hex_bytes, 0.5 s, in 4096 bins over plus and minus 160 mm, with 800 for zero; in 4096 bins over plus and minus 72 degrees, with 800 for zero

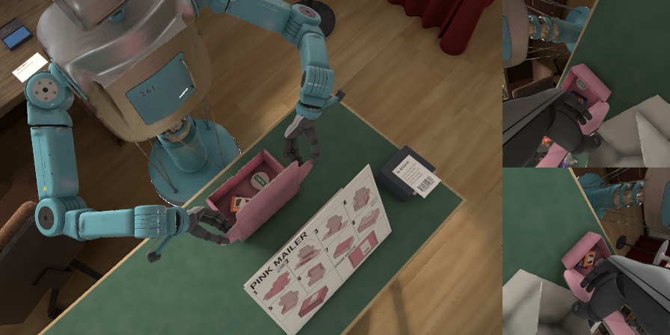R -151 959 208, 79 52 -33, -10 63 77, 31, tips 15 24 124, 21 70 126, 4 70 126. L 67 960 401, 24 53 -82, 76 -63 -19, 32, tips 15 -23 124, 21 -70 125, 4 -70 125. Base. Camera 1949, -8 92 37, 100 9 0

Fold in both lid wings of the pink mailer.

800800800800800800CC57FE8527FF8007A28008007B380080C80A802800800800C4B8017CC7FE80084180080083B801800800800
